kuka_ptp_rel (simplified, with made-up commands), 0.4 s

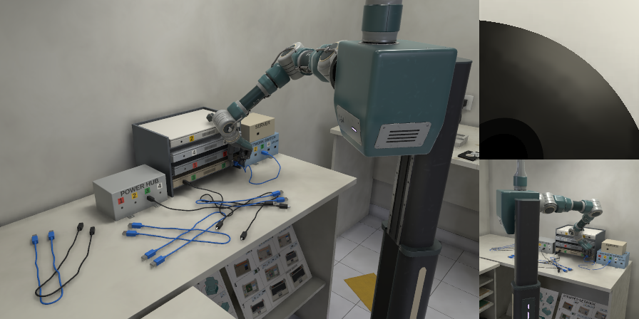R joints 43 85 -82 89 -120 79 -14, 297 -605 55, 16 -14 -98, -82 -58 -5, 25, tips 15 27 125, 23 67 125, 6 67 125, -10 41 65, -22 39 58. Torso joints 826. Base. Camera 425 785 639, -9 -92 -38, -99 11 -1

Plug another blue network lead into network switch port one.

PTP_REL {A1 -0.17, A2 2.01, A3 0.87, A4 6.69, A5 4.08, A6 5.26, A7 9.92}
SET_little({little_x 0.3, little_y 0.0, little_z 1.5})
